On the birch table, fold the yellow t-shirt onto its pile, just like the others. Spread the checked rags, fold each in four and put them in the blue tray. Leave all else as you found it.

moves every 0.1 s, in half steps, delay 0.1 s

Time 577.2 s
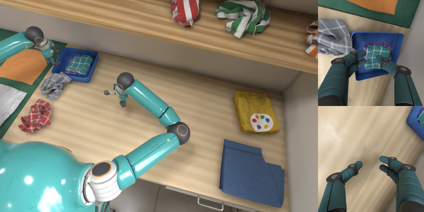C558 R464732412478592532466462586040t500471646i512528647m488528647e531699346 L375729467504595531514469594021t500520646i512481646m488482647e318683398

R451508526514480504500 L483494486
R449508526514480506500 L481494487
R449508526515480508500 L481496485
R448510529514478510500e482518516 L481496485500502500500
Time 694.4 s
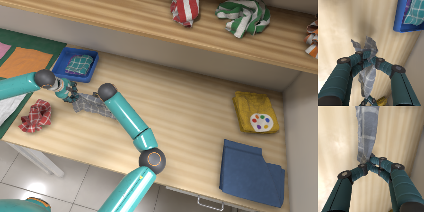C558 R465722393500592538520462591000t500496642i512506644m488504644e506685312 L414723404517593534520463591000t500506642i512494644m488495644e335679357

hold
hold
hold
hold
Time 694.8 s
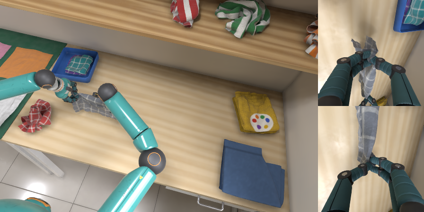C558 R465722393500592538520463591000t500496642i512506644m488504644e506685312 L414723404517593534520463591000t500506642i512494644m488495644e335679357

hold
hold
hold
hold
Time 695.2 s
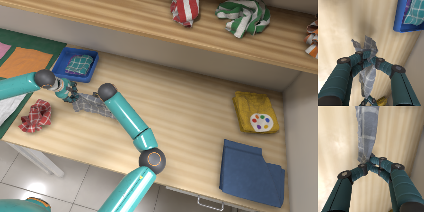C558 R465722393500592538520462591000t500496642i512506644m488504644e506685312 L414723404517593534520463591000t500506642i512494644m488495644e335679357

hold
hold
hold
R500504500 L500504500502498499500
R500510500503500501500 L500508500
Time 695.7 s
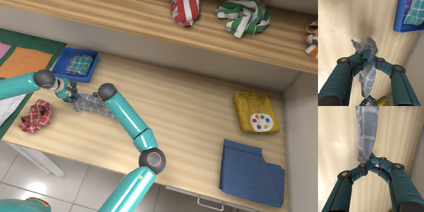C558 R465722393500592538520462590000t500496642i512506644m488504644e506685312 L414723404517592534520463591000t500506642i512494644m488495644e335679357

R499514498 L499512498503500501500
R499512498 L499512498
R499514498502500499500 L499514498504500499500
R499516498504498499500 L499516498
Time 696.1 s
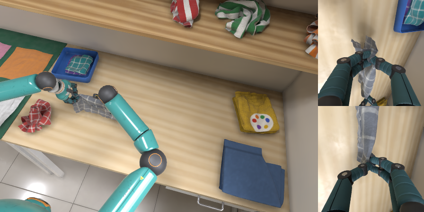C558 R465724393500592539520462590000t500496642i512506644m488504644e507686311 L414725404516592536520462590000t500506642i512494644m488495644e334680357

R499516498 L499516496504500499500
R501514496504500501500 L498514494
R499514492 L497514490504500499500
R498514486504500501500e513500489 L498516486
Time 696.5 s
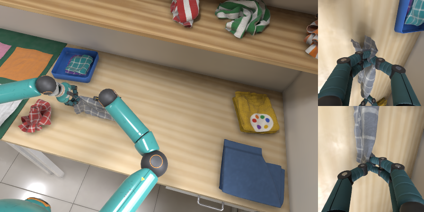C558 R465728393500591542520459589000t500496642i512506644m488504644e509689309 L413729403517591538520459589000t500506642i512494644m488495644e332682357

R494514481504500499500 L496516482504500501500
R495514477504500499500 L495514477
R496514474504500499500 L494514475504500499500
R495516472 L493516473504500499500e484498497
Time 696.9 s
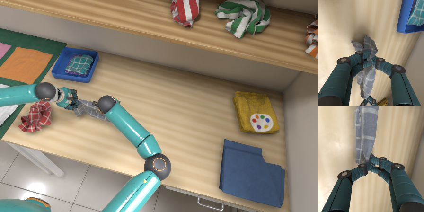C558 R463731389500589545519456588000t500496642i512506644m488504644e513689307 L412732399517590541520456588000t500506642i512494644m488495644e329684356

R495518472504500499500 L493518473504500499500
R493520473 L493520473504500499500
R495526470502500499500 L495526470
R495526470504500499500 L495526470504500499500
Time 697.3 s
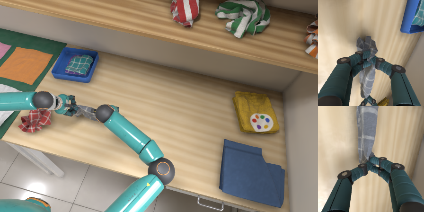C558 R462735383501588547519454587000t500496642i512506644m488504644e516691304 L411737393518588544519453586000t500506642i512494644m488495644e326685356

R494528468504500501500 L493528471504500499500
R491530467504500501500 L492530469504500499500
R493530466504500499500 L494530468504500499500
R493530466504500499500 L493532466
